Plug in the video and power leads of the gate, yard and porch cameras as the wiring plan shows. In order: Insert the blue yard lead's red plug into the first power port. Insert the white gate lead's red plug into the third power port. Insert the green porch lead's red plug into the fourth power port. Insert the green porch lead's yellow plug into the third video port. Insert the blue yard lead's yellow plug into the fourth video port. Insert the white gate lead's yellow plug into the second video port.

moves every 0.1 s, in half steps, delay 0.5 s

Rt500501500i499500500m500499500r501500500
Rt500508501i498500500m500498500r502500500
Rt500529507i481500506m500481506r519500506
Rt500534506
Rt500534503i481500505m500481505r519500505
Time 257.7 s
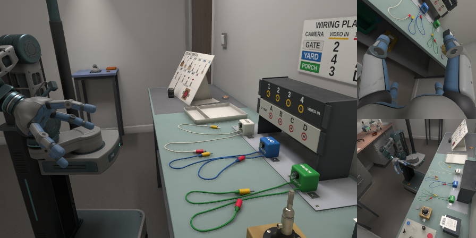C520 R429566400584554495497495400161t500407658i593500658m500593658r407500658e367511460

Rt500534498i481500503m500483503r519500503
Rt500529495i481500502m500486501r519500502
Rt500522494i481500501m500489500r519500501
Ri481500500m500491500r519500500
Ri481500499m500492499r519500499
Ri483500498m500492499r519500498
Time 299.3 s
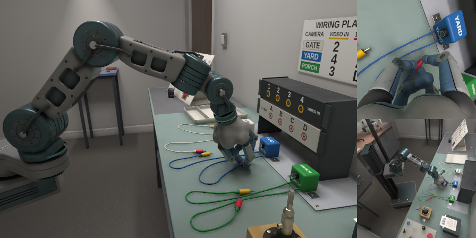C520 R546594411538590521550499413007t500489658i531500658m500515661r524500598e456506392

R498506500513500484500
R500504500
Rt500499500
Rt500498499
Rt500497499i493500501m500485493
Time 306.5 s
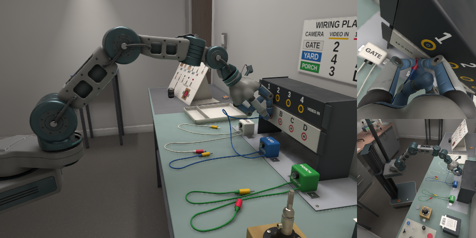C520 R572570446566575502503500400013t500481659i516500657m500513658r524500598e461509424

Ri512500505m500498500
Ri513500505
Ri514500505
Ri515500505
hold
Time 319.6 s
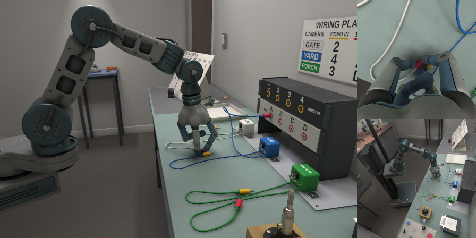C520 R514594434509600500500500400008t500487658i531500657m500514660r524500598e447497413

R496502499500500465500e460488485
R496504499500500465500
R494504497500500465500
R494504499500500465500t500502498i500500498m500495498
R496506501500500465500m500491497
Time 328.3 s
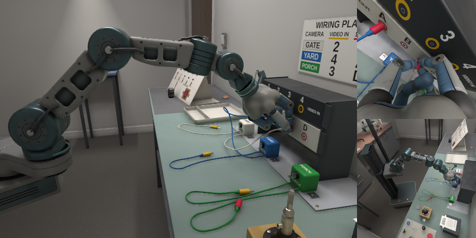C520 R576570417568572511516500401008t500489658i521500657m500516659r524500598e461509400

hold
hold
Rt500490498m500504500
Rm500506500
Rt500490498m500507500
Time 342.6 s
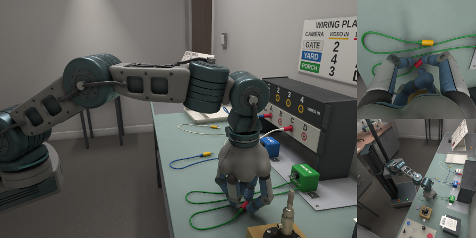C520 R534593363506600506577500436021t500480658i530500657m500519657r524500598e460522369

hold
hold
Rt500509500i499500500m500493500
Ri498500499
Rm500493500
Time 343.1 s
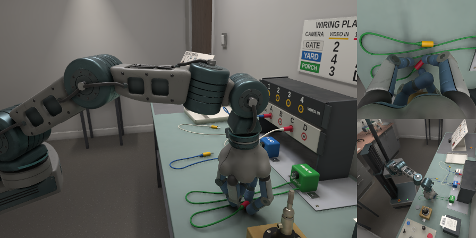C520 R534594363506600507577500436021t500480658i531500658m500519657r524500598e460523370

Ri497500498m500493499
Rt500504498m500493499
Rt500506497m500493499
Rt500508496m500492499
Rt500510495i498500500m500490498
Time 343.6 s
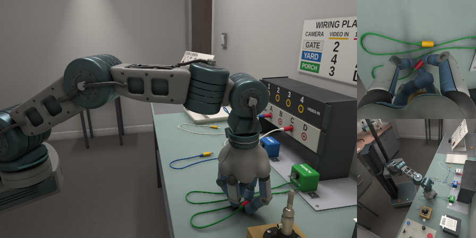C520 R534594363506600507577500436011t500485658i531500658m500516658r524500598e460523370

Rt500511494m500488495
hold
hold
R500504498512504492500
R499502496522510482500t500502500i501500501m500496497
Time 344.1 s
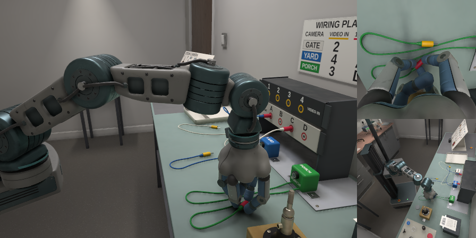C520 R534594363506600506577500436008t500487658i530500657m500513660r524500598e460523370

R495502493527512476500t500503499i502500501m500497497
R494504497527510476500t500504499i503500501m500496497
R494504499527510476500t500507497i501500500m500493495
R494502499527512476500t500508497m500489494
R494504499527512474500t500509496i499500500m500484492
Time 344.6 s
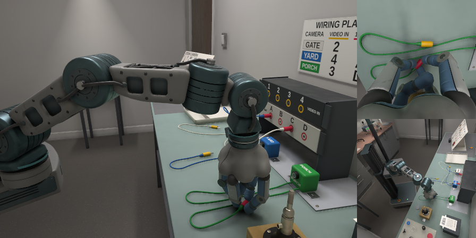C520 R535594363510599511575499434007t500487658i530500657m500513660r524500598e457520366

R494504499525510474500
R494504499525510474500e462504464
R496506499525510474500t500501498m500491497
R494506497524510472500m500488496
R496506499521510473500t500503496
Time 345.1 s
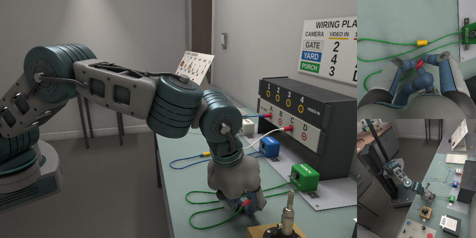C520 R534594363531591528569499427008t500488658i532500658m500515659r524500598e448516358

R496504501513508484500t500506496m500486494
Rt500509495m500484491
Rt500512496m500485492
hold
Rt500504500i491500500m500497497
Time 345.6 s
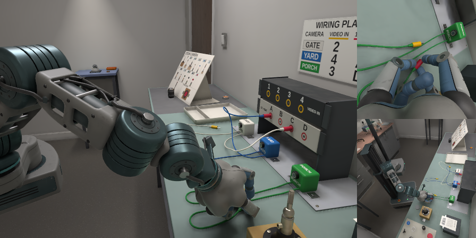C520 R534595362557570542560499420008t500485658i531500658m500512659r524500598e437517349

Rt500506499i492500501m500496496
Rt500508498i492500500m500494496
Rt500510496i492500499m500489494
Rt500510494m500484492
Rt500509493i490500498
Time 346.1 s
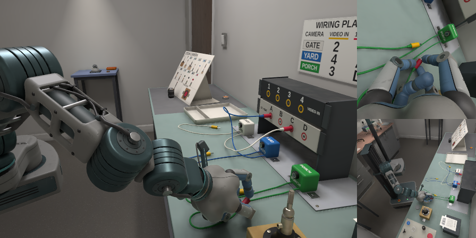C520 R533595363561566543558499419007t500486658i531500658m500512659r524500598e437517348

Rt500509492i489500497
hold
Rt500500501i501500499m500493498
Rt500500503i503500499m500488496
Rt500500503i505500499
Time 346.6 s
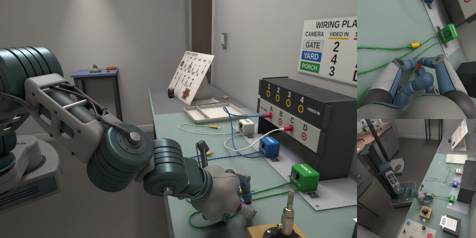C520 R533595363561566543558500419008t500488659i521500658m500515659r524500598e437517348

Rt500504501i503500500m500486494
Rt500507498i500500501m500484491
Rt500510495
hold
R502502500
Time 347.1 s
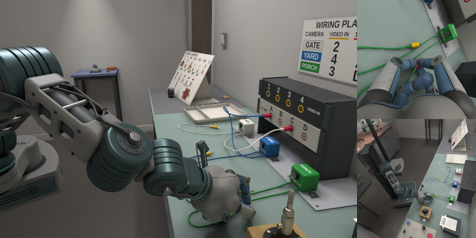C520 R534595363561566543558499419009t500486659i518500657m500513659r524500598e437517348

R502494500
R502484500t500505495i499500500m500496497
R506464503t500505494m500494496
R508450501t500506494m500492495
R506464501t500509493m500488494
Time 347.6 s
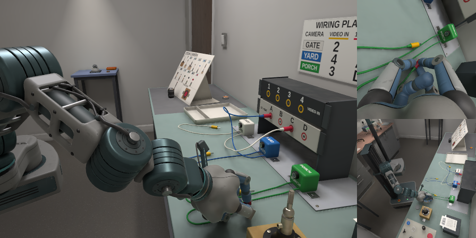C520 R533595363561566543558500419007t500486660i519500658m500512659r524500598e437517348

Rt500511494m500485492
Rt500513495i499500499
hold
R501496504
R505474519500506500500t500500502i500500501m500491497
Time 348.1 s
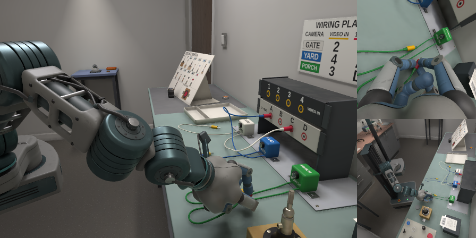C520 R535587363561566543558499419008t500486657i518500658m500513659r524500598e436513350

R511452539500514502500t500500503m500487495
R519444564500520502500
R528450582499524504500t500504499m500485492
R538458590499524504500t500509495i500500499m500485491e499468573
R549466588497526504500t500512492m500486492e511484571
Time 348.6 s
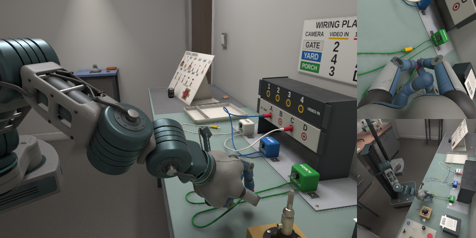C520 R535586363561566543558500419007t500489657i518500657m500515659r524500598e436513350

R562474581497526504500
R572480574497526504500t500506496m500501500
R584488564497526504500t500509495m500500499
R588492551497526504500t500511494
R585498538500524502500t500511494m500494497
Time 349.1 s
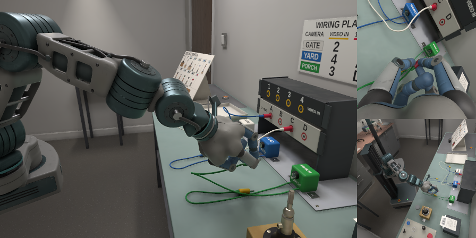C520 R543573382567568530541501409007t500484661i518500658m500509658r524500598e434502368

R575500526500524502500t500508496m500489495
R555502512498518502500t500505499m500486494
R537502507498510500500
R518502499
hold
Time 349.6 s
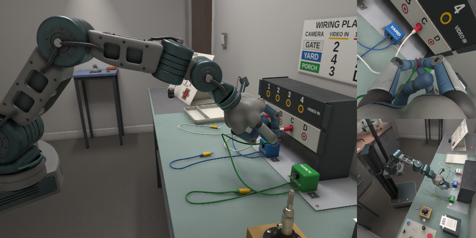C520 R561569397569571515521501402006t500490656i518500657m500514659r524500598e447505383

hold
hold
hold
hold
hold
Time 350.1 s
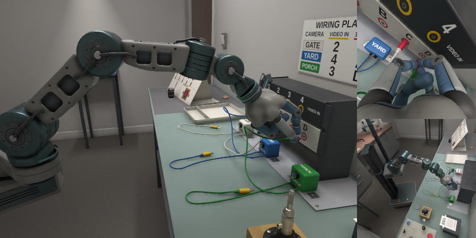C520 R574570401569572506508501400005t500490657i518500657m500514659r524500598e458511392

R500500498
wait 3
R506500501
R509502504500502502500
R511502504
R511502504
hold
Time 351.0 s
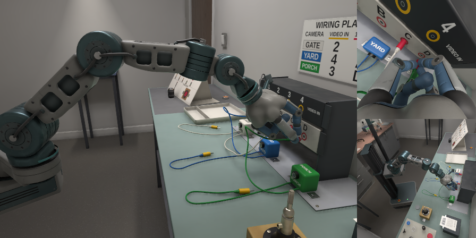C520 R575570401570571506508500400005t500490657i518500657m500514659r524500598e458511391

hold
Rt500496500
Rt500494501
Rt500494501
R502500500t500498500m500492496
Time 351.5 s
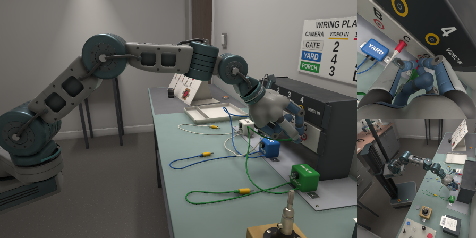C520 R576570401569572505507500400004t500490657i518500657m500514659r524500598e460513393

Rt500502499
Rt500504499
hold
Rt500503500
hold
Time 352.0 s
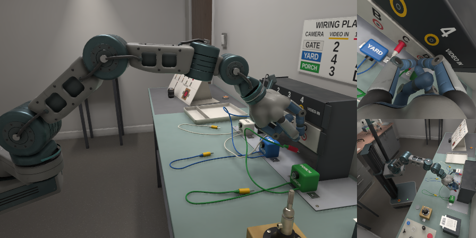C520 R577570401569572505507500400000t500484658i518500657m500503654r524500598e461513393

hold
R489498496
R475498493499504504500
R457498488502512513500
R447504488504520521500
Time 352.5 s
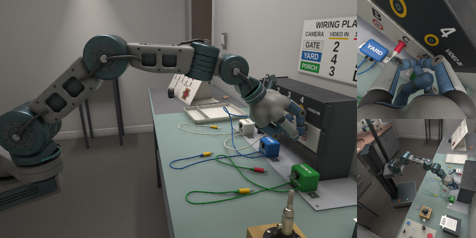C520 R577570401569572505507500400000t500486658i518500657m500502654r524500598e461513393

R442510485505526527500e486488508
R439516487505526527500
R443526489505526527500
R446536494505526527500
R457548502505528529500
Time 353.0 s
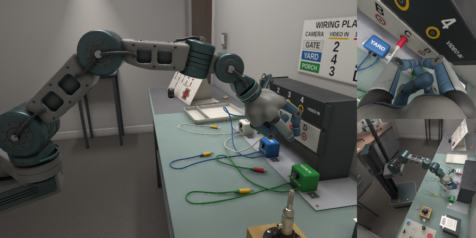C520 R572570400567575503503501400000t500487658i518500657m500502654r524500598e457510392

R468552508505526527500
R481552517505526527500
R490544519505526527500
R499532518504522523500
R502520513503518519500
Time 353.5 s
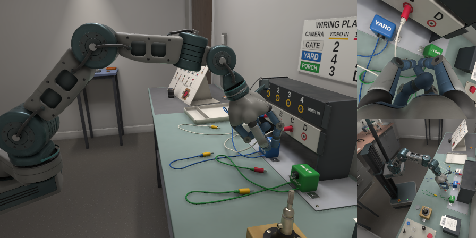C520 R555577397544589493477504403000t500487658i518500657m500502654r524500598e456508396

R501508506502512511500
R501502504501504504500
R500500500
hold
hold
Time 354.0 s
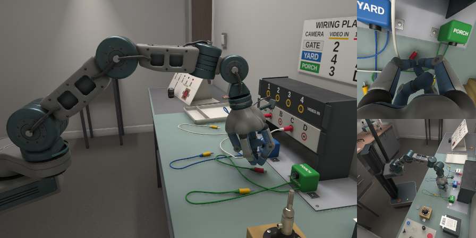C520 R551588401521597490455501411000t500487658i518500657m500502654r524500598e467517403

hold
Rt500493499i507500499m500507501
hold
Ri508500500m500507500
Ri508500501m500509501
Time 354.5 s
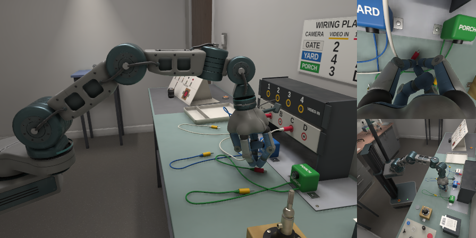C520 R551589401517598491452500412000t500487658i518500657m500502654r524500598e469519404

Rm500510502
Rm500510503
Rm500506502
hold
hold
R507506507502492502500
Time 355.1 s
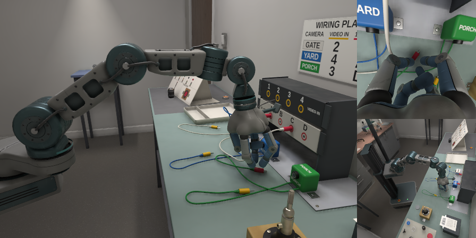C520 R551589401517598491452500412013t500480657i528500657m500512655r524500598e469519404

R514514513501482506500
R514518511503478507500
R511516508503480507500
R504512501502488502500
R502514502
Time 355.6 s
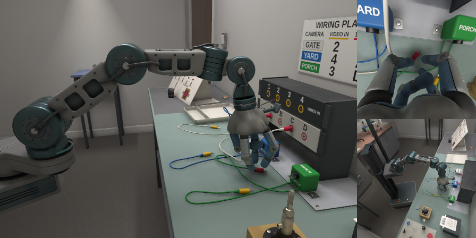C520 R551589401517598491452500412021t500480657i530500658m500519657r524500598e469519404

R502512498
R504508499
R504506501
R500504500i501500500
Rm500501500
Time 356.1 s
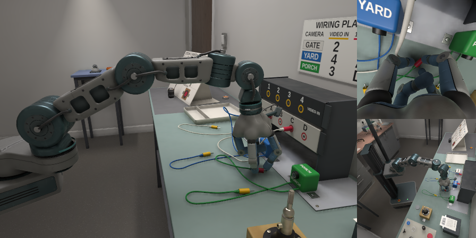C520 R554593404513599495467500406021t500480657i530500658m500519657r524500598e473525405

R500504500500500502500i501500500
Rm500502500
Rm500502501
Rt500500501i500500501m500502501
Ri499500501
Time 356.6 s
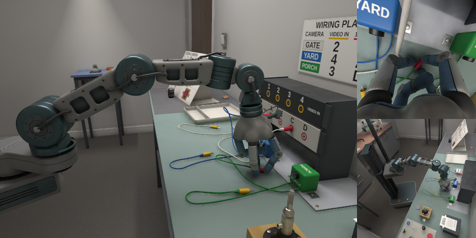C520 R554595403514599495466500406021t500480657i531500657m500519657r524500598e473525404

Ri500500499m500499500
Rt500499500i500500499
Rt500498500
Rt500497500
Rt500497500i501500500
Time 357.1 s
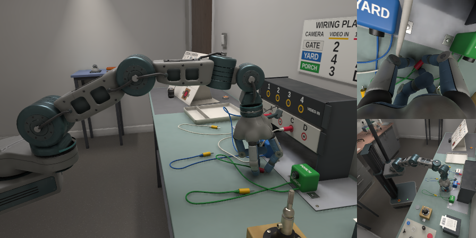C520 R554595404513599495467500406021t500481658i531500658m500521658r524500598e474526405

Rt500497500m500501500
Rt500498501m500502501
Rt500499501i500500501m500503501
Rt500501502m500504502
Rt500502502i500500502m500504502
